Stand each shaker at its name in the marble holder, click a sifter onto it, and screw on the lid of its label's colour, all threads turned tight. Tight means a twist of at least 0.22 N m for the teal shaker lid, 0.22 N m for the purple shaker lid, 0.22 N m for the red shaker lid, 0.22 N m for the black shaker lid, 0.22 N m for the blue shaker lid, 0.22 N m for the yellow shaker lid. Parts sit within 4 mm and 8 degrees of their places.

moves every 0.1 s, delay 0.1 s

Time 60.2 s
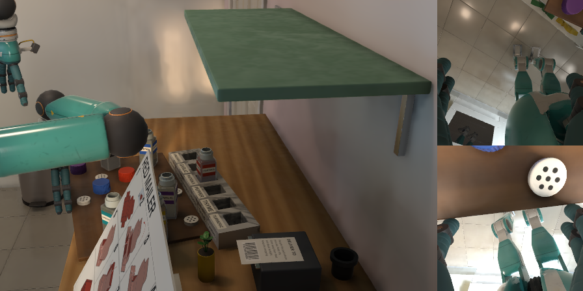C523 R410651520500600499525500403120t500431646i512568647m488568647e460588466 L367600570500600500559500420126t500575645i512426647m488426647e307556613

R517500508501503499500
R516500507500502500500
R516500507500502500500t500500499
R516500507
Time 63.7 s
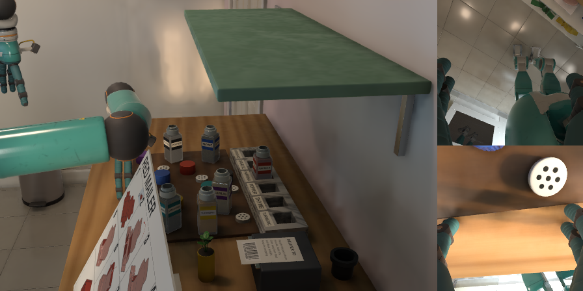C523 R446651536500600500508500400120t500431646i512568647m488567647e461588464 L367601570500600500559500420126t500575645i512426647m488426647e307556613

R493484500500502500500t500509500i500489500m500489500
R491477499500507500500t500505500i500489500m500489500
R487468498500517500500t500504499i500488500m500489500
R484463497499526500500t500505499i500489500m500489500
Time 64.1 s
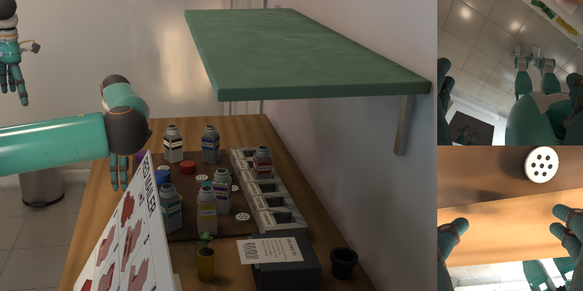C523 R443645536500600500503500400093t500443646i512554647m488553647e461585464 L367601570500600500559500420126t500575645i512426647m488426647e307556613

R489468497500526500500t500507500i500489500m500489500
R496477497500522500500t500509500i500490500m500490500
R499488498500513500500t500509500i500495500m500495500e498489499
Rt500509500i500496500m500496500
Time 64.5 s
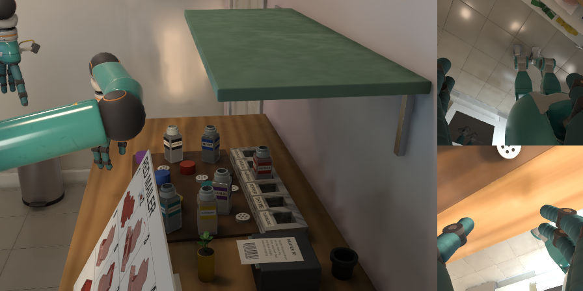C523 R439631535500600500467500406072t500451646i512540647m488540647e460578464 L367601570500600500559500420126t500575645i512426647m488426647e307556613

Rt500509500
Rt500504499i500493499m500493499
Rt500517497i500484497m500484497
Rt500504500i500497500m500497500 B501500500
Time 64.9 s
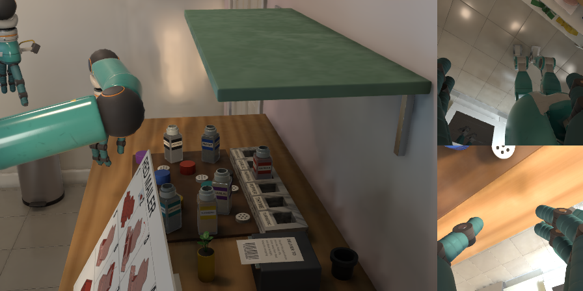C523 R439630535500600500463500407058t500461646i512536647m488535647e459576464 L367601570500600500559500420126t500575645i512426647m488426647e307555613

Rt500499501i500505501m500505501 B507504500
B517511500
B528518500
Rt500499500 B539525500
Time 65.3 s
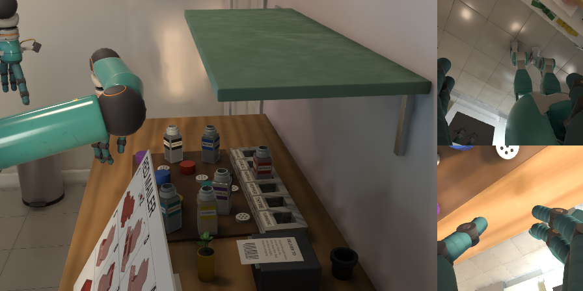C523 R440630538500600500464500407052t500464646i512534647m488533647e461576468 L368600572500600501559501420126t500575645i512426647m488426647e309555617

B546530501
B550532501
B551532500
B549530500
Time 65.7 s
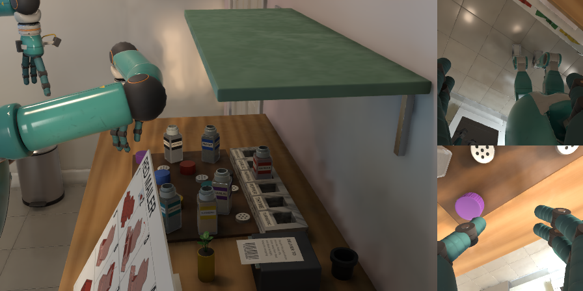C523 R448630560500600500464500407055t500463646i512535647m488535647e469576489 L376601595500600500560500420126t500575645i512426647m488426647e316555638

B544527500
B536523500
B525516500
B513508500
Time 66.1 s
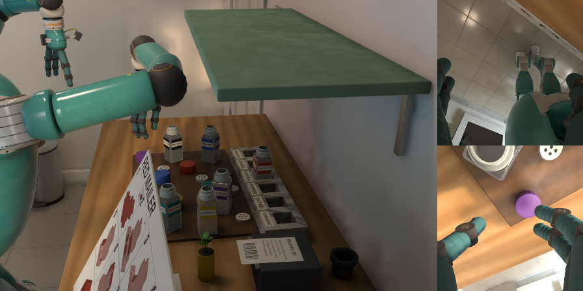C523 R456630580500600500464500407055t500463646i512535647m488535647e477576510 L384601615500600500560500420126t500575645i512426647m488426647e325555659

hold
hold
hold
hold
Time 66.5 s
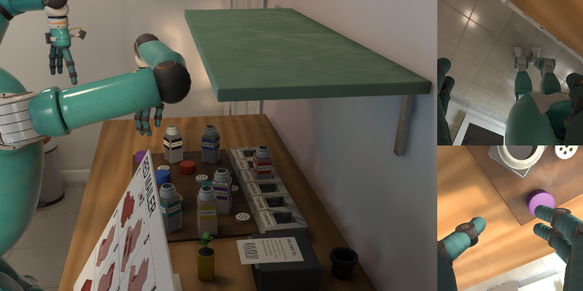C523 R458630585500600500464500407055t500463646i512535647m488535647e478576514 L386600620500600500560500420126t500575645i512426647m488426647e326555663

hold
hold
hold
R507494496500509500500
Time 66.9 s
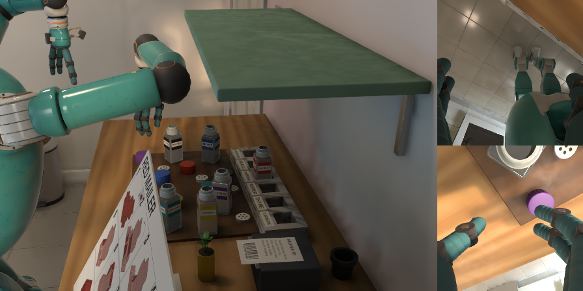C523 R458630585500600500464500407055t500463646i512535647m488535647e478576514 L386601620500600500560500420126t500575645i512426647m488426647e326555663

R516488492500519500500
R525483487500527500500
R529484484500531500500
R526489485500526499500
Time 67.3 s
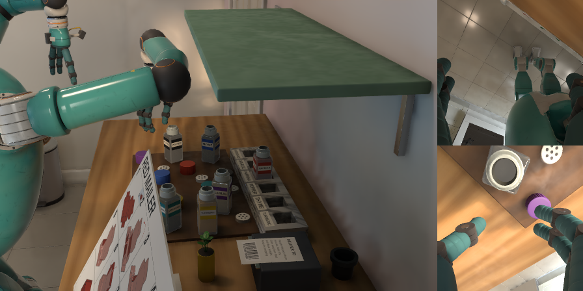C523 R464626582500600500442500419055t500463646i512535647m488535647e479574509 L386601620500600500560500420126t500575645i512426647m488426647e326555663

R520496487500519499500
R512504492500512500500
R507508496500506500500
R503507499499502500500
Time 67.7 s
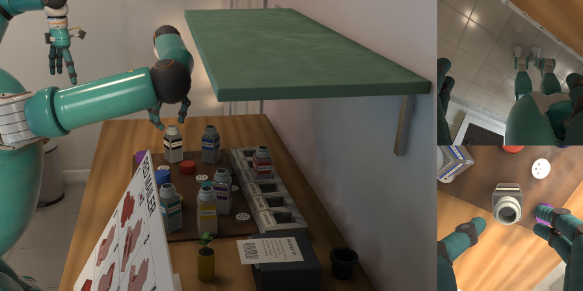C523 R473623576500600500421501439055t500463646i512535647m488535647e479573502 L386601620500600500560500420126t500575645i512426647m488426647e326555663

hold
R499500500500500500500
hold
R500501500
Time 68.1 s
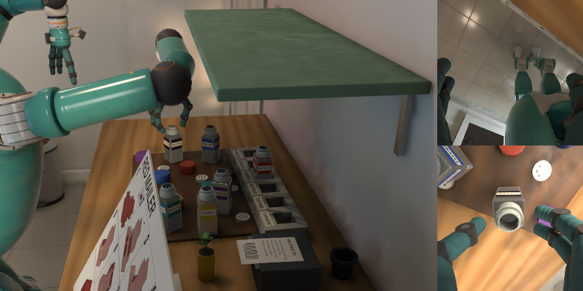C523 R474625576500600500419500442055t500463646i512535647m488535647e479574502 L386601620500600500560500420126t500575645i512426647m488426647e326555663

R501508500500501500500
R502516499
R501522499500501500500
R500524499
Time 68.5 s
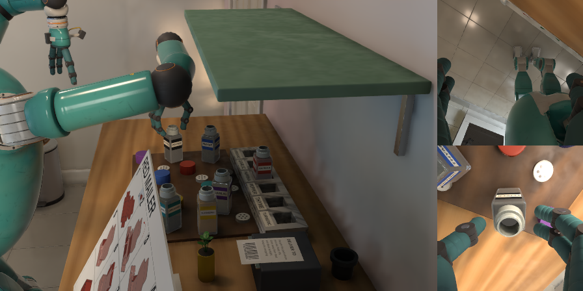C523 R474629576500600500418500443055t500463646i512535647m488535647e480575502 L386601620500600500560500420126t500575645i512426647m488426647e326555663

R500521500
R500516500
R500509501
hold
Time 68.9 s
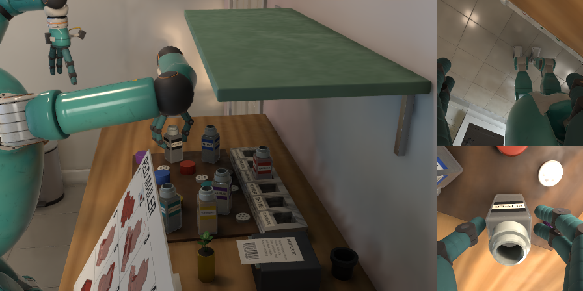C523 R474638575500600500418500443055t500463646i512535647m488535647e481579501 L386601620500600500560500420126t500575645i512426647m488426647e326555663

hold
hold
Rt500505500i500495500m500495500
hold
Rt500505500i500495500m500495500
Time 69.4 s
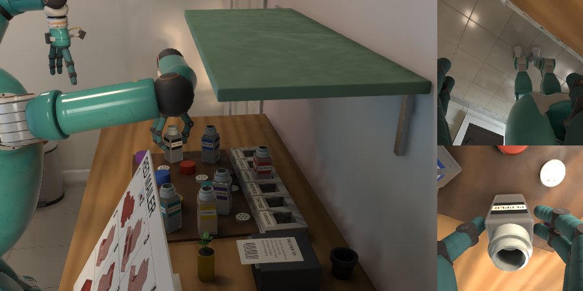C523 R474638575500600500418500443051t500465646i512534647m488533647e481580502 L386601620500600500560500420126t500575645i512426647m488426647e326555663

Rt500505500i500495500m500494500
Rt500505500i500495500m500494500
Rt500506500i500494500m500494500
Rt500501500i500494500m500499500
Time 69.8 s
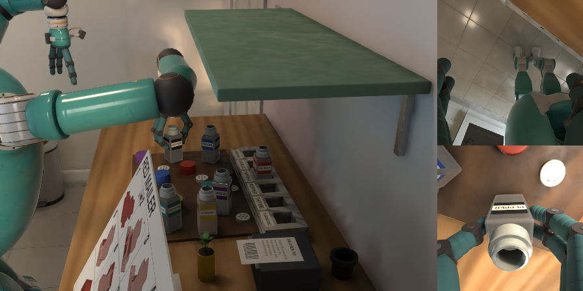C523 R474638575500600500418500443040t500471646i512528647m488527647e481580502 L386601620500600500560500420126t500575645i512426647m488426647e326555663

Rt500508498i500495499m500494499
Rt500521493i500486495m500484495
Rt500533486i500477491m500475491
R500495499t500534484i500474490m500473490
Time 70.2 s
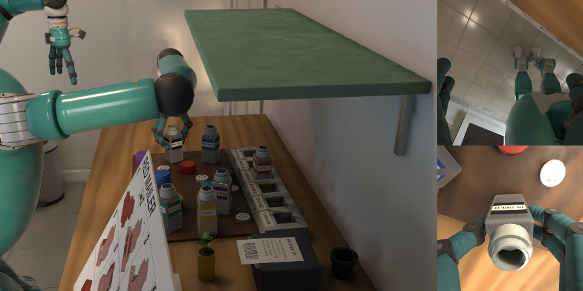C523 R474638575500600500418500443037t500472646i512526647m488526647e481580502 L386601620500600500560500420126t500575645i512426647m488426647e326555663

R500485499t500534484i500473490
R502478495500501499500m500472489
R506477489500503498500
R511480478500505497500e497485479
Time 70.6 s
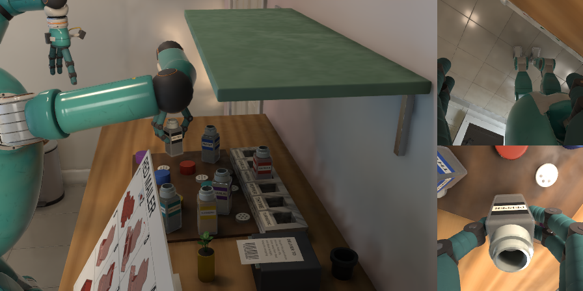C523 R475632574501600500417501444035t500473645i512526646m488526647e480577501 L386601620500600500560500420126t500575645i512426647m488426647e326555663

R518485466500507495500
R523490458499509494500
R526497454498510495500
R528499455498510495500
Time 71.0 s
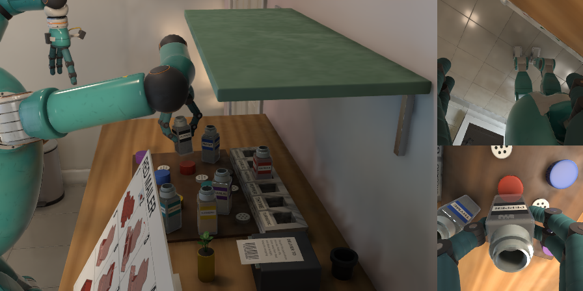C523 R483626558508600499411507454035t500473645i512526646m488526647e479572487 L386601620500600500560500420126t500575645i512426647m488426647e326555663

R529502457498510496500
R531503458498510498500
R534503459499510499500
R537501461500509500500
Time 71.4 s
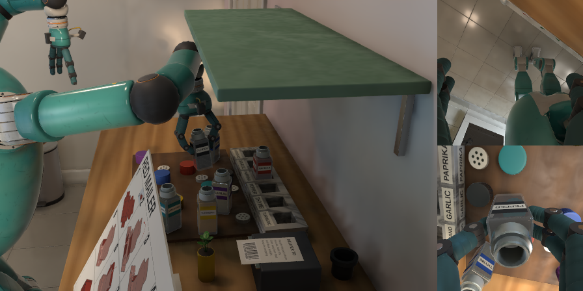C523 R497627539512599494406510468035t500473645i512526646m488526647e475572471 L386601620500600500560500420126t500575645i512426647m488426647e326555663

R540499463500508502500
R543498467501507503500
R547498472502506504500
R549499477503505504500e504501509
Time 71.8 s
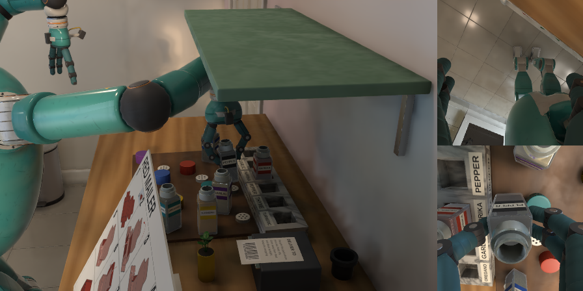C523 R515627523508600494402507479035t500473645i512526646m488526647e472573463 L386601620500600500560500420126t500575645i512426647m488426647e326555663

R551499483504504504500
R546498488504502503500
R536499493503501503500
R522500497
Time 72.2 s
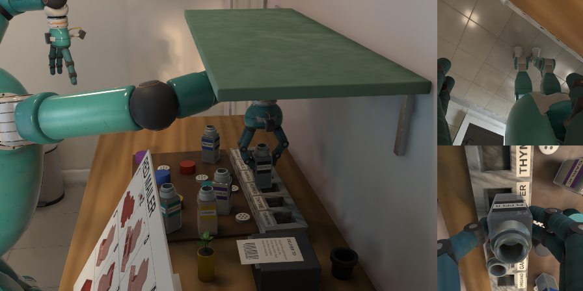C523 R535626515501600499401501485035t500473645i512526646m488526647e475575469 L386601620500600500560500420126t500575645i512426647m488426647e326555663

R509500499
R502499500500500499500
hold
hold
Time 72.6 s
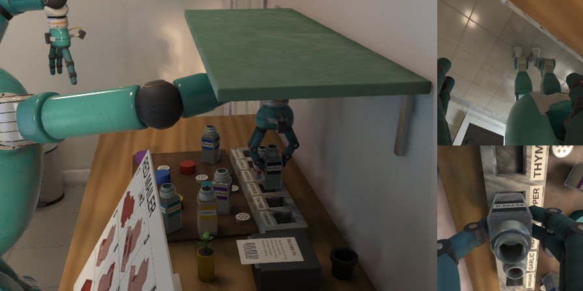C523 R539626515500600500401500485035t500473645i512526646m488526647e477576474 L386601620500600500560500420126t500575645i512426647m488426647e326555663

R499505500500501500500
R499510499
R499511499500501500500
R500509500
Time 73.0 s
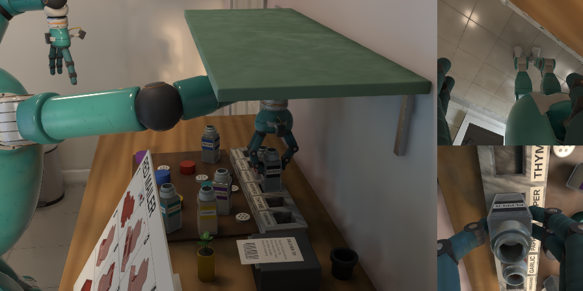C523 R538629515500600500401500486035t500473645i512526646m488526647e477577473 L386601620500600500560500420126t500575645i512426647m488426647e326555663

R501507500
hold
hold
hold
R501506500
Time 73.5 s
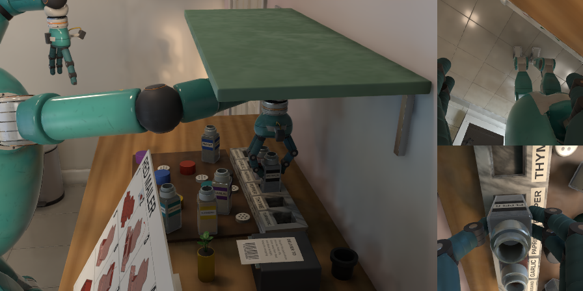C523 R538631515500600500401500486035t500473645i512526646m488526647e477578473 L386601620500600500560500420126t500575645i512426647m488426647e326555663

R501513500
R500516500
R500514499
hold
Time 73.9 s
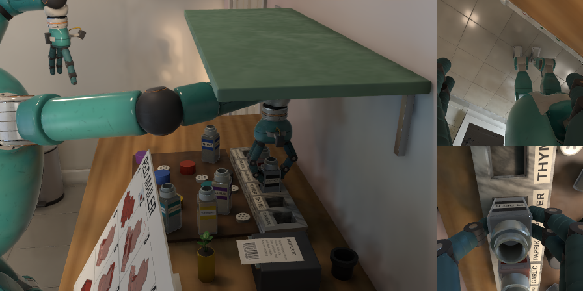C523 R538635515500600500401500486035t500473645i512526646m488526646e477579473 L386601620500600500560500420126t500575645i512426647m488426647e326555663

R501509499
hold
hold
R501499498
R501489498
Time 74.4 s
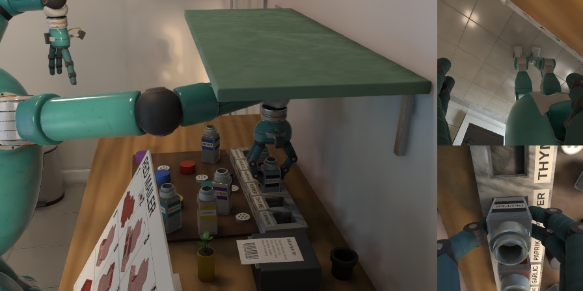C523 R538635515501600501401501486035t500473645i512526646m488526646e477579473 L386601620500600500560500420126t500575645i512426647m488426647e326555663

R501480499
R500477499
R500486500
R501495500
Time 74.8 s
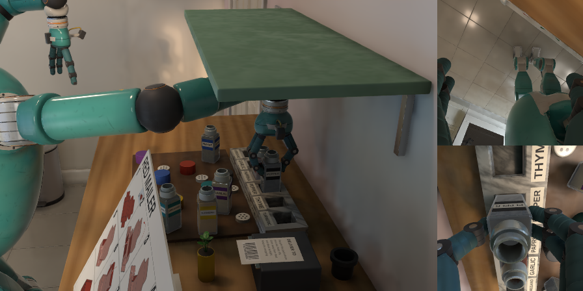C523 R538629514500600500401500486035t500473645i512526646m488526646e477577473 L386601620500600500560500420126t500575645i512426647m488426647e326555663

hold
hold
R499501499
R500503498
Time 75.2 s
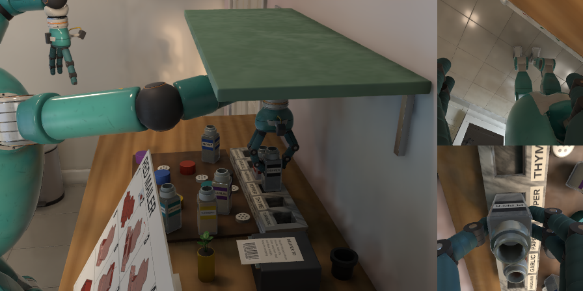C523 R539628514500600500401500486035t500473645i512526646m488526646e477577473 L386601620500600500560500420126t500575645i512426647m488426647e326555663

R501503499500500501500
hold
R500501500
hold
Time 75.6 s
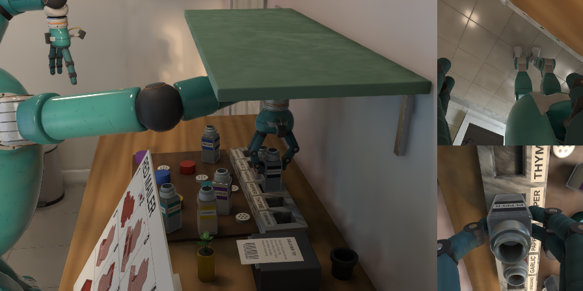C523 R539629514500600500401500486035t500473645i512526646m488526646e477577474 L386601620500600500560500420126t500575645i512426647m488426647e326555663

hold
hold
R500507499
R500514499
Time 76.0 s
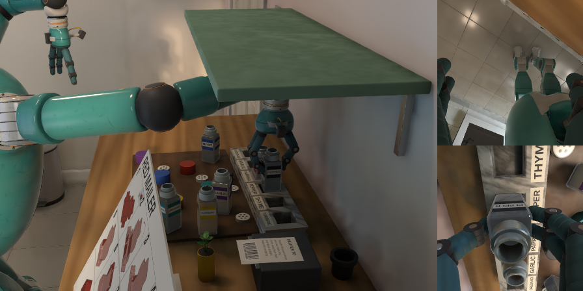C523 R539629514500600500401500486035t500473645i512526646m488526646e477577473 L386601620500600500560500420126t500575645i512426647m488426647e326555663

R501518498
R501514499500501500500
R501508499
hold
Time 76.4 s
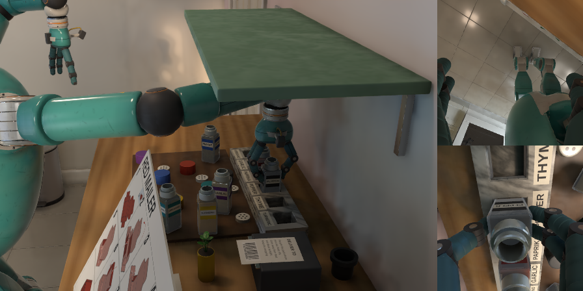C523 R539635514499600501401499486035t500474645i512526646m488526646e477579473 L386601620500600500560500420126t500575645i512426647m488426647e326555663

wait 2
R500500499t500517495i500486496m500485496
R499499500500500500500t500499500i500499500m500499500
R499498500t500499500i500501500m500501500
R500498500t500498500i500503500m500503500
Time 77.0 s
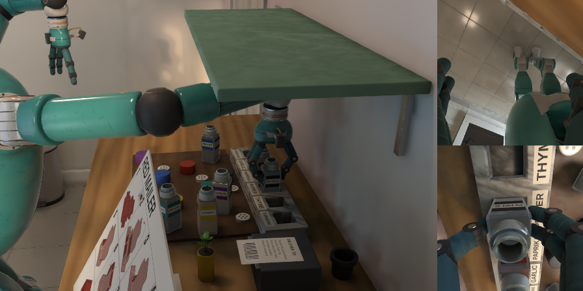C523 R538635514499600501401499486039t500471645i512527647m488527647e477579473 L386601620500600500560500420126t500575645i512426647m488426647e326555663

R500497500t500498500i500504500m500504500
R500496501t500493500i500508500m500508500
hold
hold
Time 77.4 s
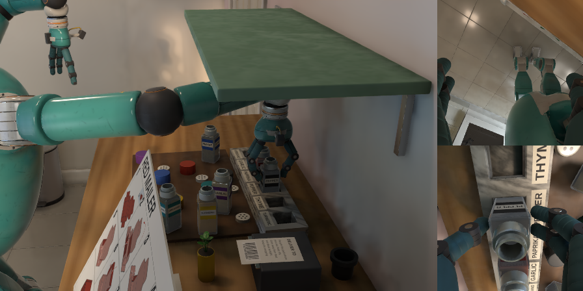C523 R538634514499600501401499486049t500467645i512533647m488532647e477579472 L386601620500600500560500420126t500575645i512426647m488426647e326555663

Ri500502500
hold
R500498500
R500490500
R500483498499500499500
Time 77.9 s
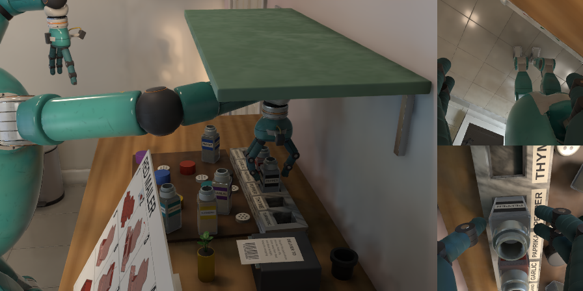C523 R538633514499600501401499486055t500464645i512535647m488536647e477579473 L386601620500600500560500420126t500575645i512426647m488426647e326555663

R501486494
R501492490
R502496482500499501500
R501499475500498501500
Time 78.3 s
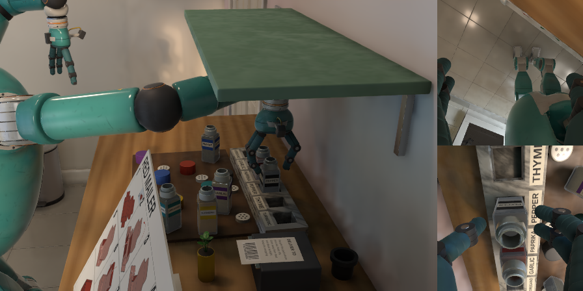C523 R539628512500600500401500486055t500464645i512535647m488536647e476577472 L386601620500600500560500420126t500575645i512426647m488426647e326555663

R493501472500494503500
R482501472499488506500
R469501473498484508500
R459501476498483509500
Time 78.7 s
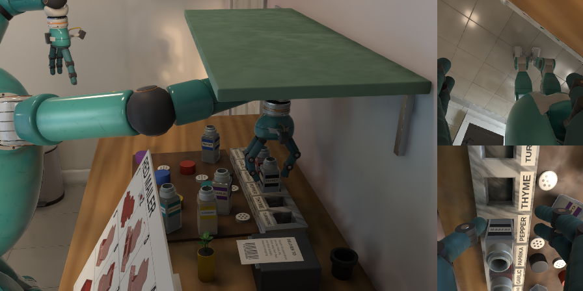C523 R535628501495600499403495477055t500464645i512535647m488536647e474576465 L386601620500600500560500420126t500575645i512426647m488426647e326555663

R455501485498489508500
R457500496499498505500
R465501505500508501500
R475501509501516498500
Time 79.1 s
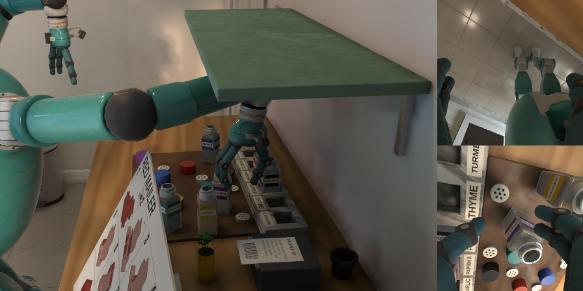C523 R516628494486599495409485462055t500464645i512535647m488536647e466573452 L386601620500600500560500420126t500575645i512426647m488426647e326555663

R483502511501522496500
R489503512500526494500
R495504512499527493500
R498505511499526493500
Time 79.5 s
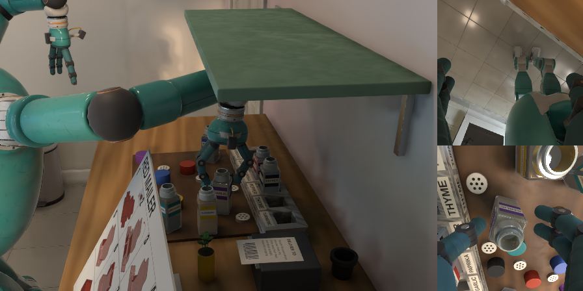C523 R508629499492600499401492491055t500464645i512535647m488536647e461571446 L386601620500600500560500420126t500575645i512426647m488426647e326555663

R500506508499519495500
R501507504500511497500
R501505502500505499500
hold
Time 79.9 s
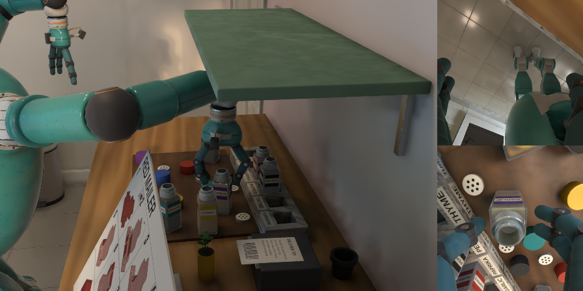C523 R508631503500600500402500520055t500464645i512535647m488536647e460571446 L386601620500600500560500420126t500575645i512426647m488426647e326555663

hold
hold
R500507500
R500515499
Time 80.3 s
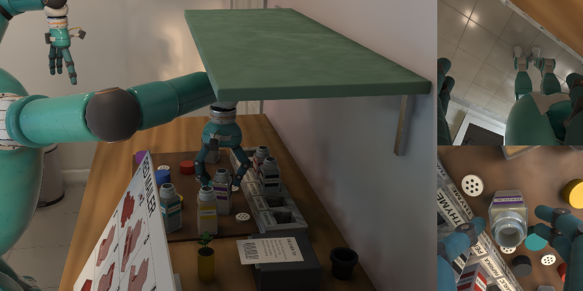C523 R508632503500600500402500521055t500464645i512535647m488536647e461571446 L386601620500600500560500420126t500575645i512426647m488426647e326555663

R500517499
R500513499
R500508500
hold
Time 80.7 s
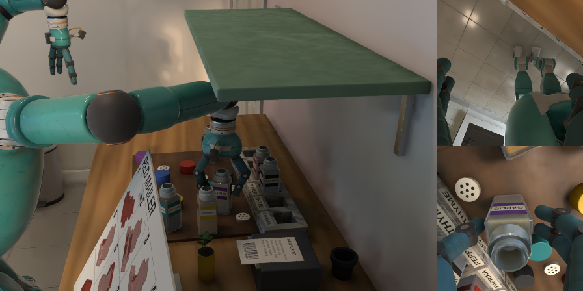C523 R508638502499600500402500521055t500464645i512535647m488536647e461572446 L386601620500600500560500420126t500575645i512426647m488426647e326555663

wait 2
Rt500505500i500495500m500495500
hold
Rt500505500i500495500m500495500
Rt500505500i500495500m500495500
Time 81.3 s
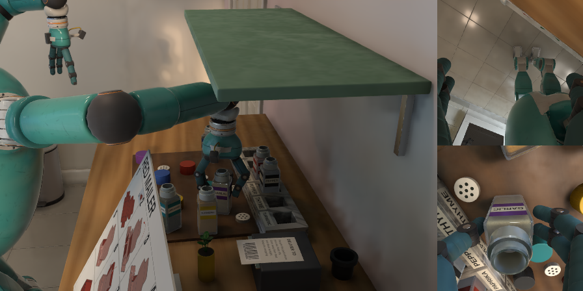C523 R508639502500600500402500521049t500467645i512533647m488533647e461572446 L386601620500600500560500420126t500575645i512426647m488426647e326555663

Rt500505500i500495500m500495500
Rt500505500i500495500m500495500
Rt500499500i500498500m500495500
Rt500506499i500495499m500495499
